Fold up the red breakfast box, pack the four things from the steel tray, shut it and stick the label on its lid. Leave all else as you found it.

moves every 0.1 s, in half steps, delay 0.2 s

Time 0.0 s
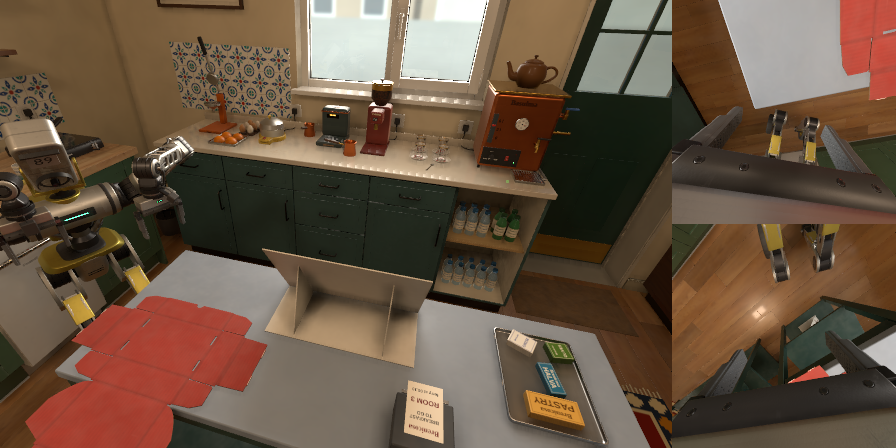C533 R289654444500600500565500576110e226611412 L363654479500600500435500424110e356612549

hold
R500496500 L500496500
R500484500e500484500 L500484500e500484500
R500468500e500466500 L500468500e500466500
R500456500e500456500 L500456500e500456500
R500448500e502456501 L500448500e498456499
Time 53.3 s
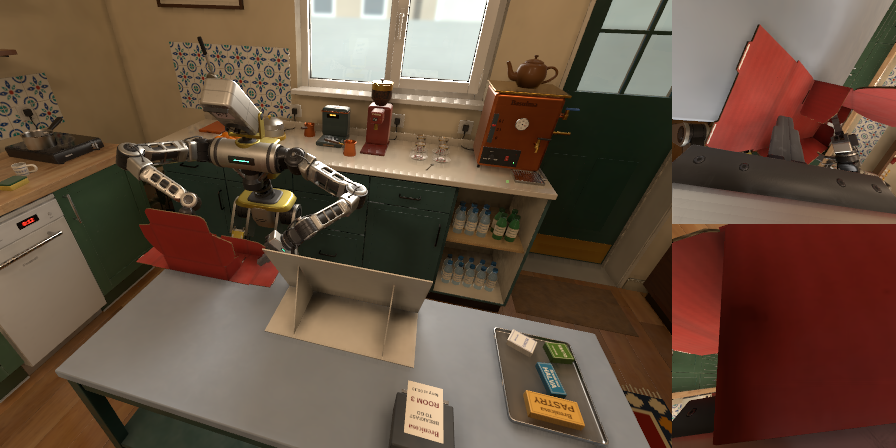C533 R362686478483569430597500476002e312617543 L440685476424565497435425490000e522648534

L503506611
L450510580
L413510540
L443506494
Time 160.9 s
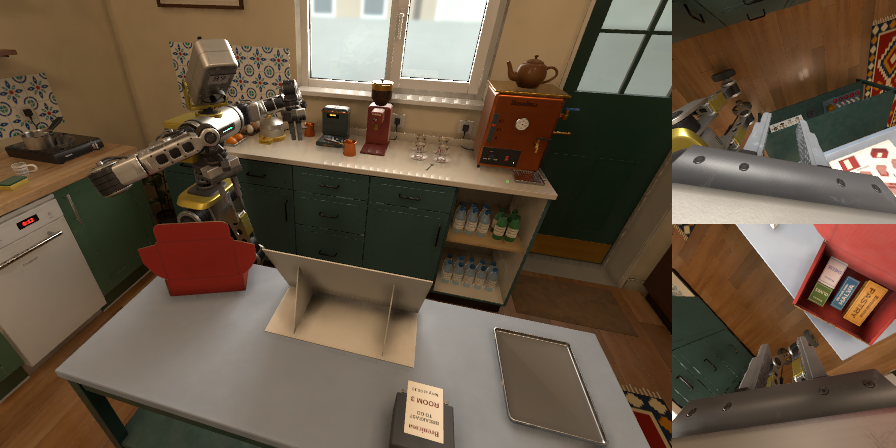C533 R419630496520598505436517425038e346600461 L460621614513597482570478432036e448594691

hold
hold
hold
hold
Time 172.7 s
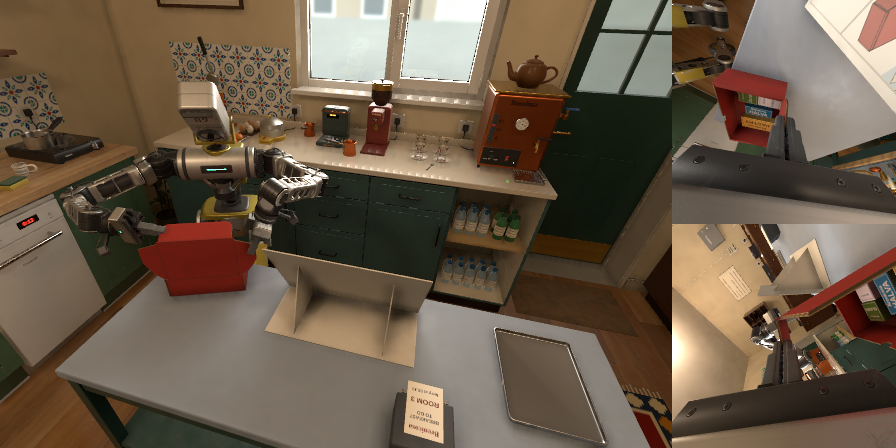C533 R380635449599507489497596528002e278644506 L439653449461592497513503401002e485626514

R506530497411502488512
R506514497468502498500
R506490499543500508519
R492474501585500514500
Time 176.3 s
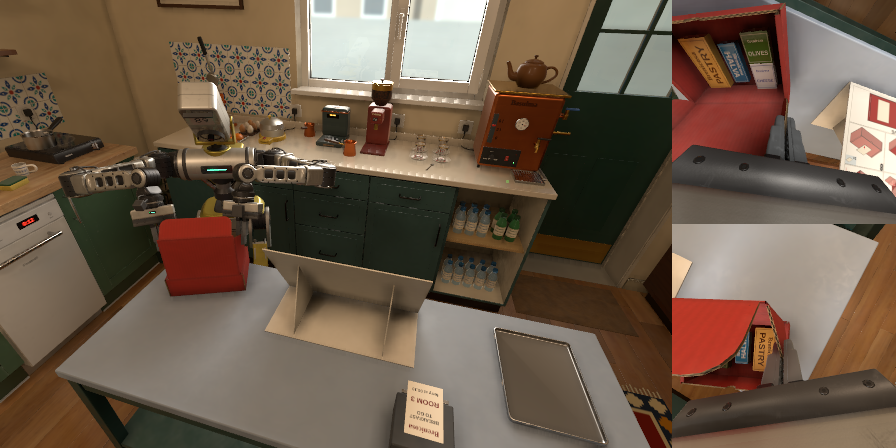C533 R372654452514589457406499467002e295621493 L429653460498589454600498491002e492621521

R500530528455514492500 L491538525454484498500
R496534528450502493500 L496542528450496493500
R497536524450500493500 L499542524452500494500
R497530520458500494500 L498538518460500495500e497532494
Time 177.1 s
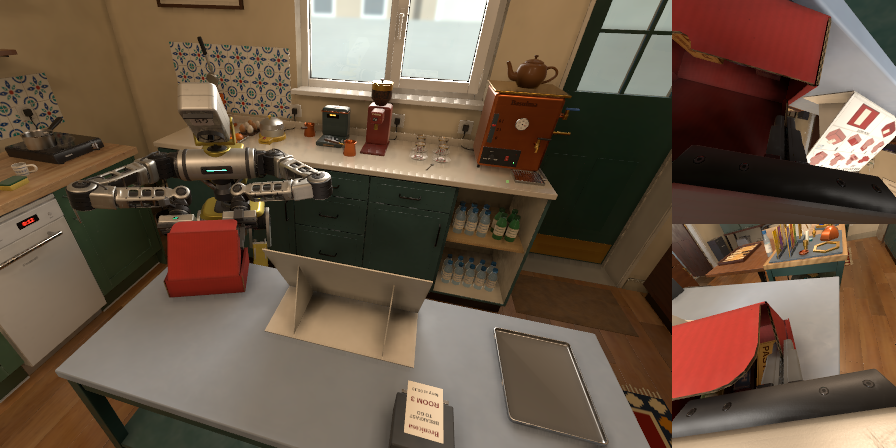C533 R373666462511544411401502489002e299630491 L425665469514544411599503516002e489630517

L502506502
hold
hold
L500504500
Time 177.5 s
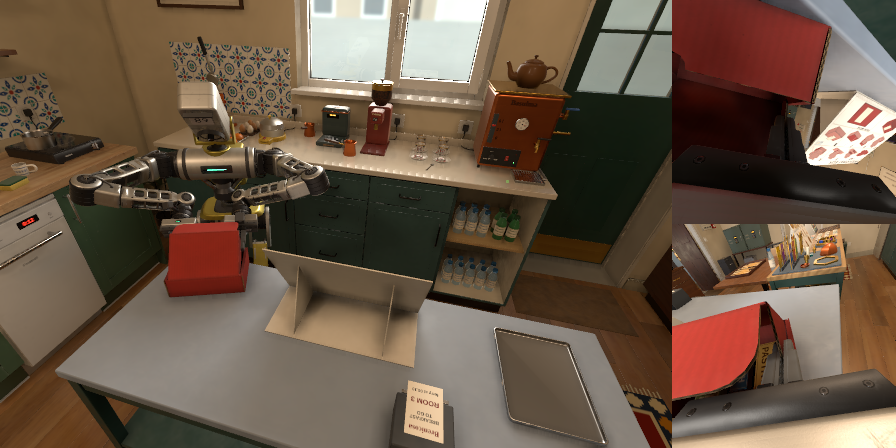C533 R373667462511537408401502489002e304624489 L425667470514537408599503516002e485623514

R500500498 L501504496 B498500500
R501500492 L501504492 B496500500
R502500488 L502504488 B494500500
R504498484 L502504484 B492500500
R505498480 L505504478 B490500500
R505500478 L505504476 B488500500
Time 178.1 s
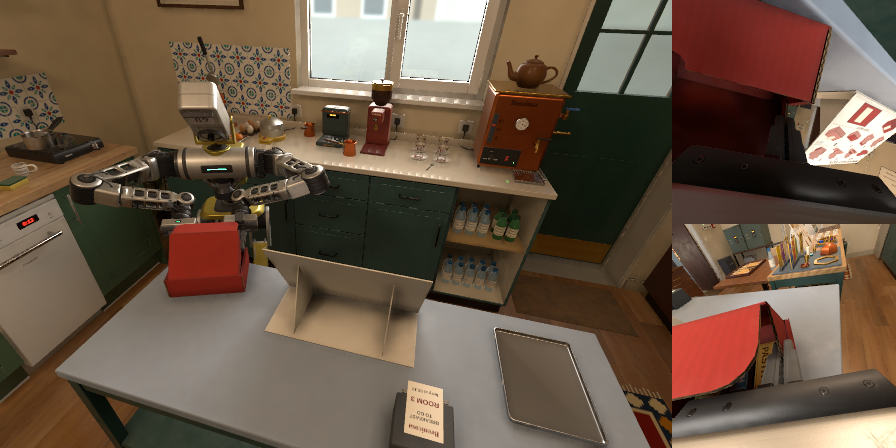C533 R373668462511537408401502489002e303624491 L425667470514537408599502516002e485623516

R503500474 L504504472 B487500500
R504500472 L504504470 B486500500
R504500472 L506504471 B485500500
R506500471e500494502 L506504469500500500500e500496500 B484500500
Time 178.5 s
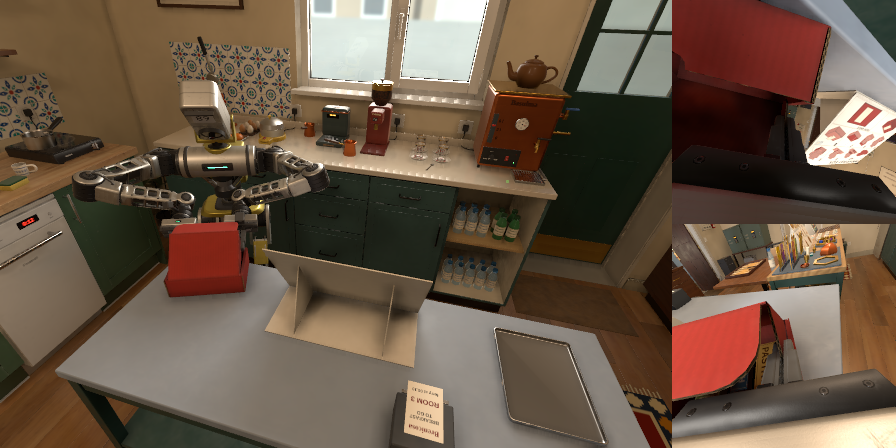C533 R373667462511537408401502489002e301624496 L425667470514537408599502516002e485623522

R506500471e502492500 L504504468e500494500 B485500500
R506500473 L504504470 B485500500
R504500472 L504504470 B486500500
R503500474 L504504472 B486500500
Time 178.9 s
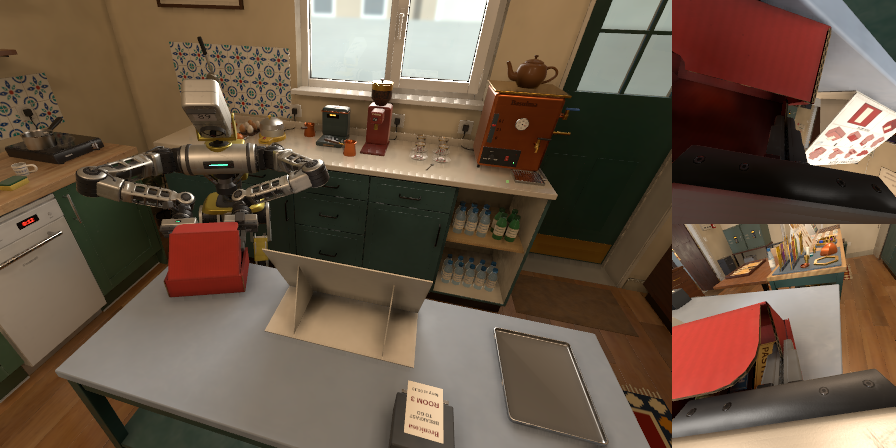C533 R374667462511537408401502489002e300623503 L425667470514537408599503516002e485623529

R503500476 L503504476 B488500500
R503500480 L503504478 B489500500
R502500484 L502504482 B491500500
R504500488 L502504486 B493500500
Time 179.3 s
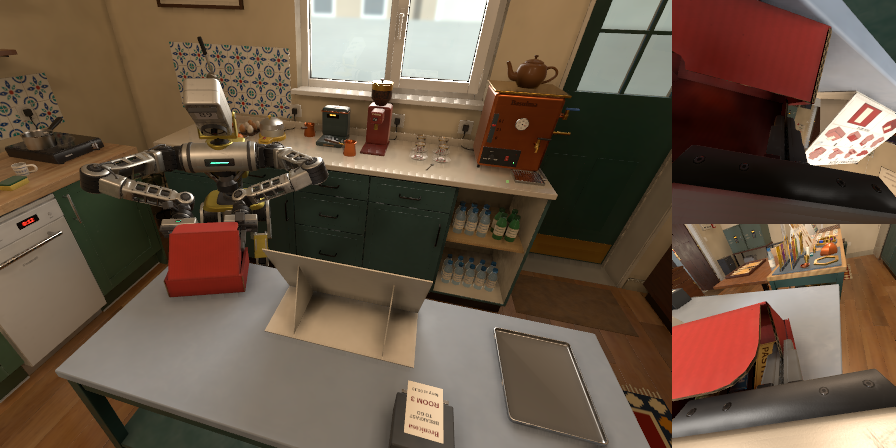C533 R373667463511537408401502489002e299623509 L425667470514537408599503516002e484623534

R503500490 L501504490 B495500500
L501504494
hold
hold
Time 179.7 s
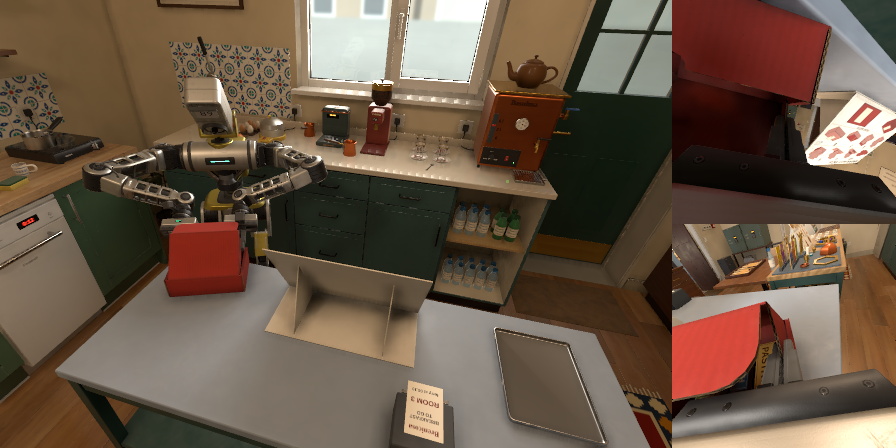C533 R373667463511537408401502489002e299623512 L424667470514537408599503516002e483623538

R500500500500500500518 L500500498500500500500
hold
hold
hold
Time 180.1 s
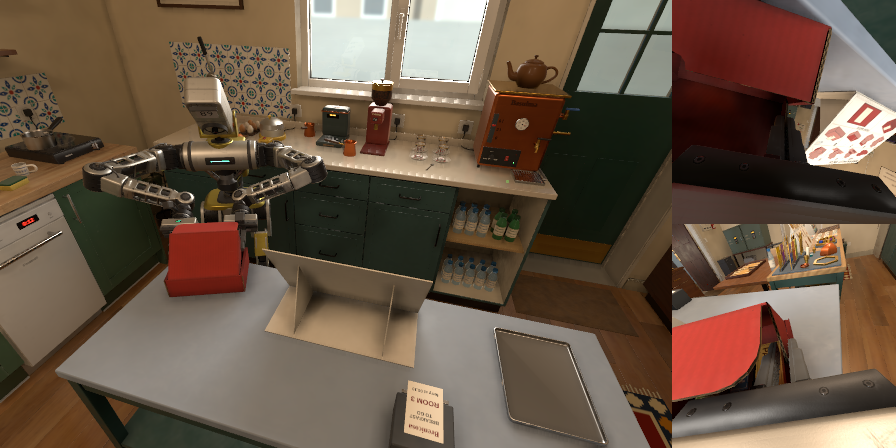C533 R374667463511537408401502489020e299623512 L424667470514537408599503516002e483623538

R497492522
R491474567
R471456579508492513508
R438448542523478541500e424428554
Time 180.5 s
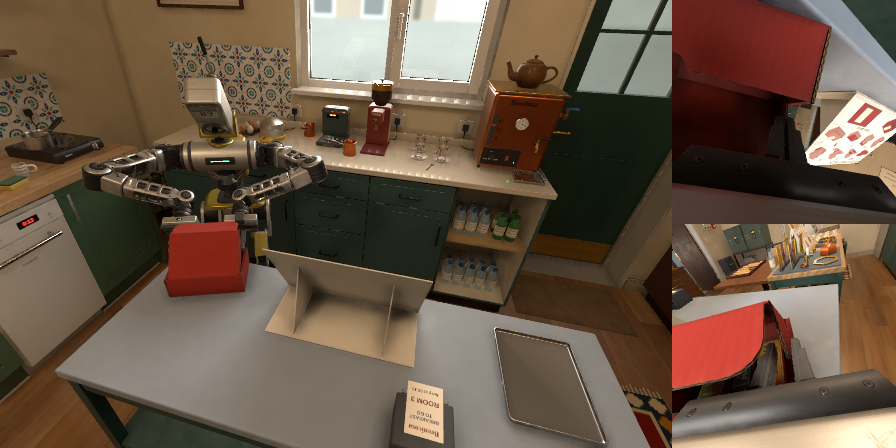C533 R373666467511537408401502489020e299623512 L424667470514537408599503516002e483623538

R433446505535464557512
R465448491541454558500
R496448487543450554512
R510448487543450552500
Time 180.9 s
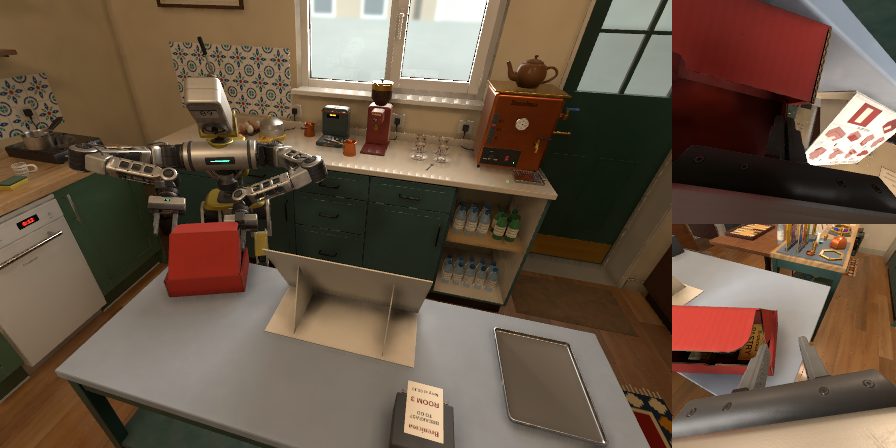C533 R362655474513557419408476468040e286611522 L424667470514537408599503516002e483623538

R515450490546448551512
R536458491546442549500
R558468492546438545507
R584486493544440536500
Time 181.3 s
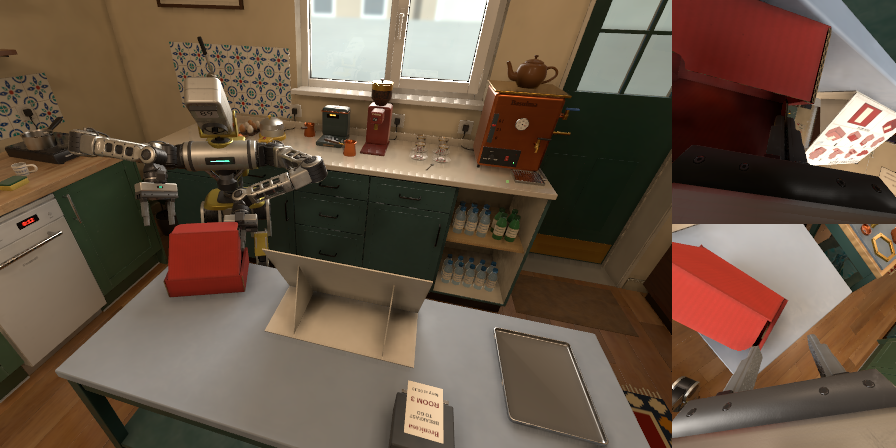C533 R364643471511585448441464428064e289599526 L424667470514537408599503516002e483623538

R606502494541442524500
R608512494534450515506
R595514497527460512500
R583514497523466509500
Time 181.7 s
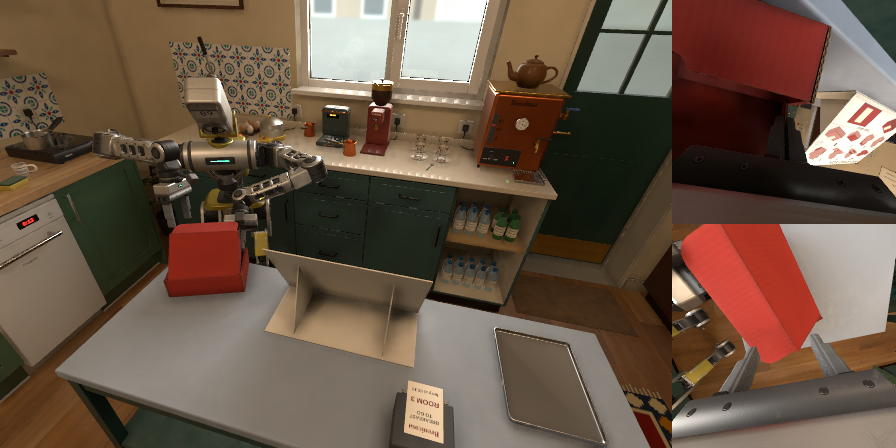C533 R384641470505598483487483402077e315596516 L424667470514537408599503516002e483623538

R575522498517474506500
R568536501510484503500
R552538503 L500502500500500500518
R526522502
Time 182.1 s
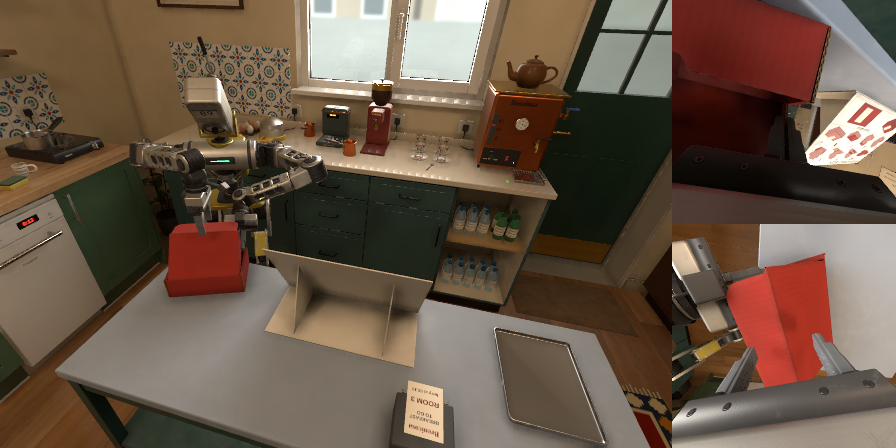C533 R402646470501600500511500401077e343603514 L424667470514537408599503516002e483623538

hold
R500500498500500500500
L498492518
L492474561
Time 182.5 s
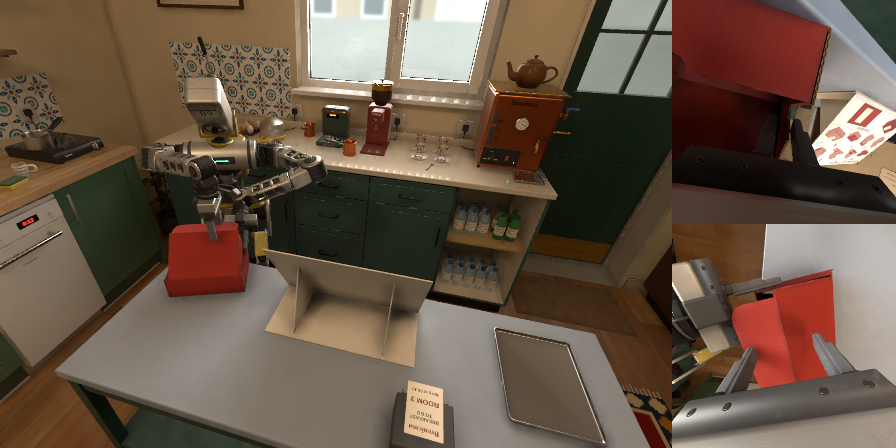C533 R407649471500600500513500401077e351607515 L424667470514537408599502516020e483623538

L505468583501502508504e527476528
L548488561509504525500e574482577
L588506532515506538540e610506630
L589520510528508534540e593508632
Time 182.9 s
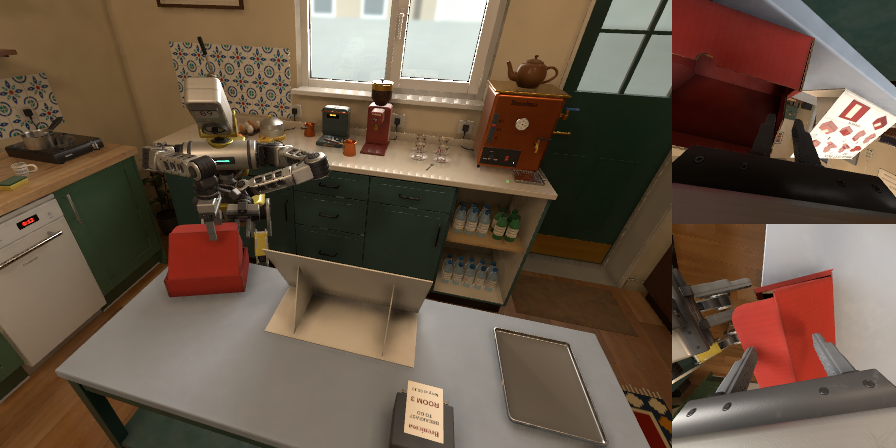C533 R407649471500600500513500401077e352607515 L425663482510539408599507514024e486620540

L566528489544512518516e547488585
L544532460555514510540
L534532430555514508540e481476473
L514528427545512508500e469492447
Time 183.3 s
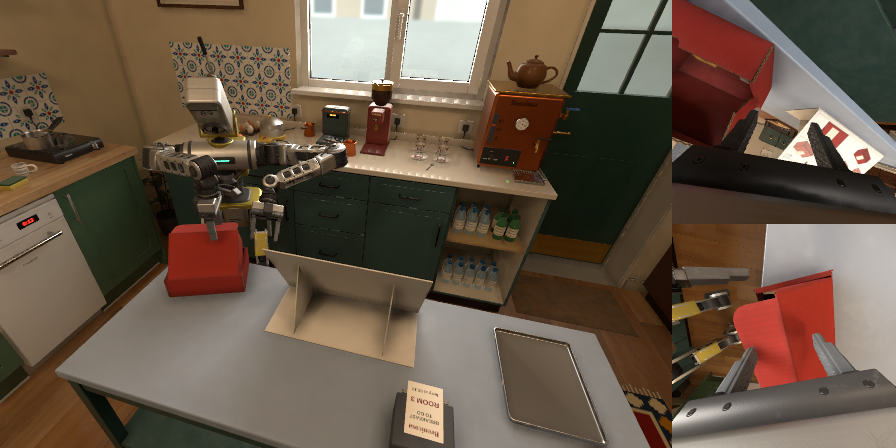C533 R407649471500600500513500401077e352607515 L443667482496562422596523513084e504620564

L491528448531508506500
L481532475518504502500
L486536496
L495530505
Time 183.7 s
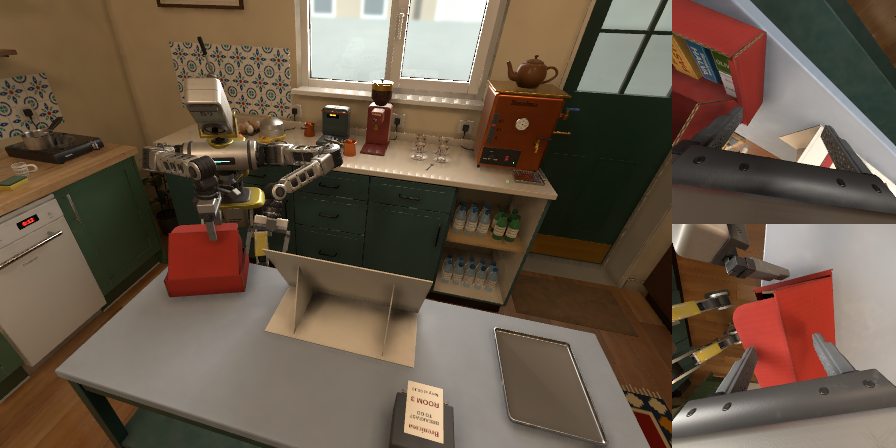C533 R407649470500600500513500401077e352607515 L444674469487581444596524512110e498617556

L499516506
hold
hold
hold
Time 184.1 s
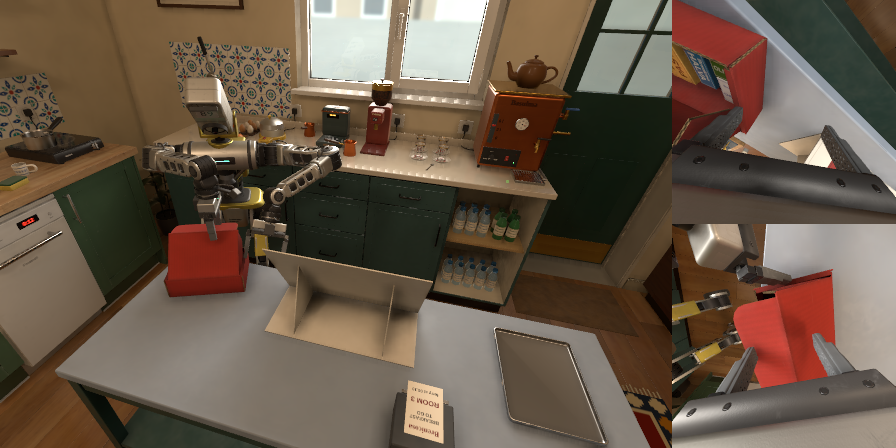C533 R407649471500600500513500401077e352607515 L443677469486581444596526513110e497619553

R499522506502500500500
R498542512506500501496
R496546514508500501500
R496540512502500500490
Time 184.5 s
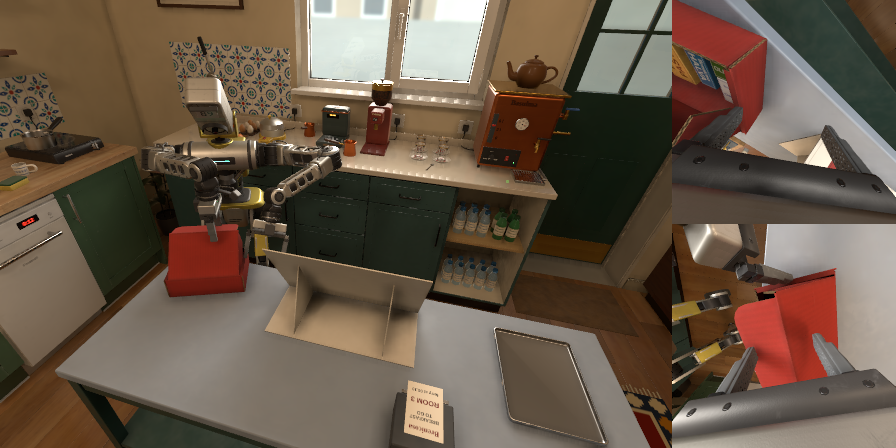C533 R407652472500600502513502401077e351608514 L443677469485581444596526513110e497619554

R497534504482500498500
R499528494462500497490
R499518490456500494500
R502512488458500494491e463470503
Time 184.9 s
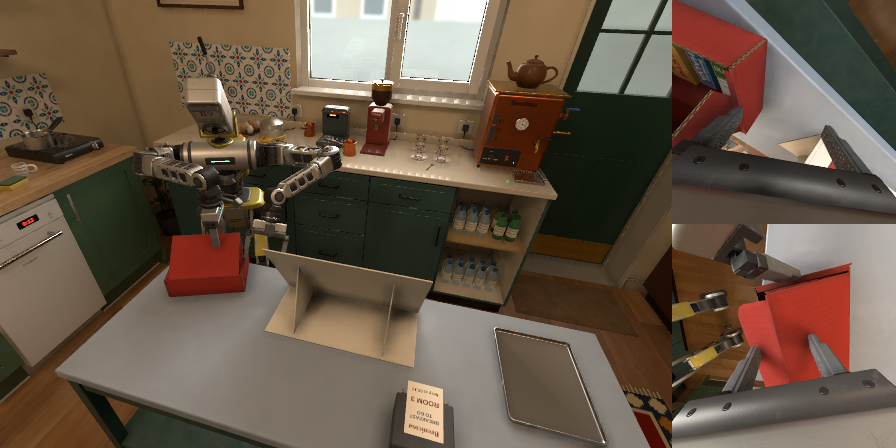C533 R407660473501600494512494401058e345610512 L443677469485581443596526513110e497619554

R502510484460500495500e475470507
R502514486460500495496
R501518492464500495500
R501522496472500496500
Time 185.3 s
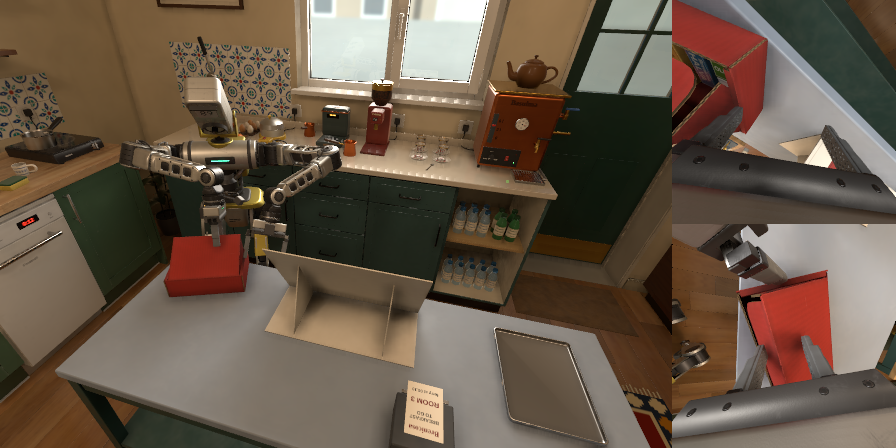C533 R407663472505593465512464407045e337604512 L443677469485581443596526513110e497619554

R500524498480500497500
R500522500488500498500
R500514500
hold
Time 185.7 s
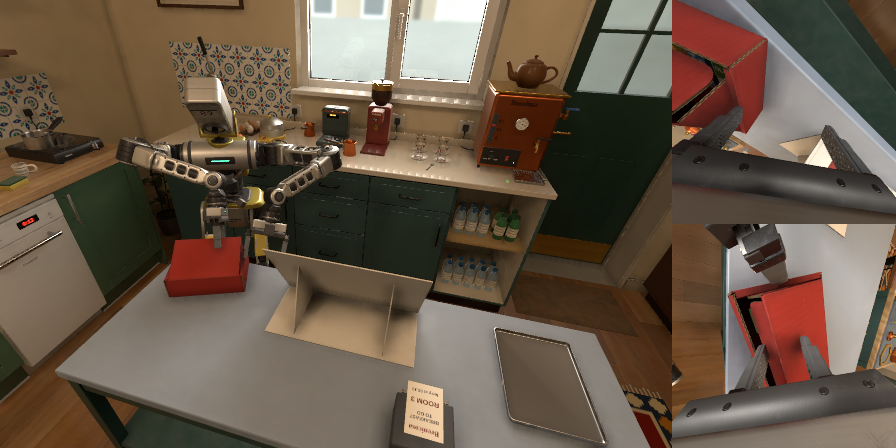C533 R407667473507585448511448415045e335601513 L443677469485581443596526513110e497619554

hold
hold
R497508506527502506516
R496512518557502508500
R499514524564500507500
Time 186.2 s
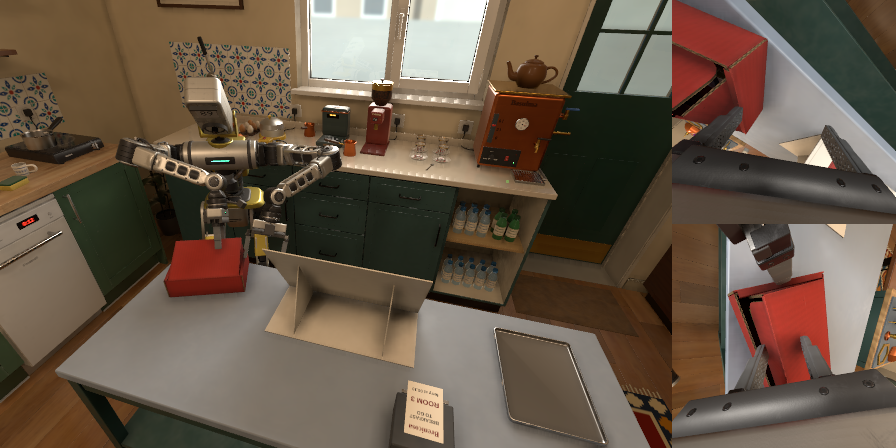C533 R407668473507585447511447416046e335601513 L443677469485581443596526513110e497619554

R499522524556498506500 L502508502
R499524520544498506500 L502492498
R500524516532500504500 L505468497
R501522510518500502500 L519438511
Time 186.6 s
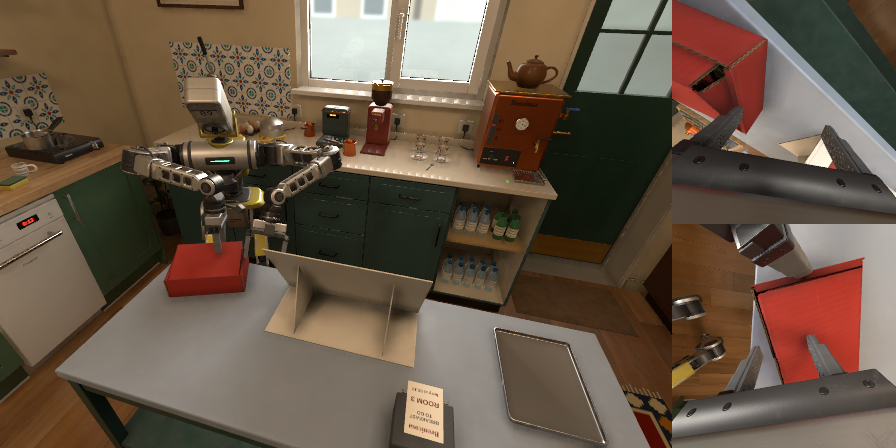C533 R406671477502599485512485402062e338609510 L443677469485581444596526513110e497619554

R501520506 L533426527
R501512504 L525450522
R502510502 L509484507
R500510502
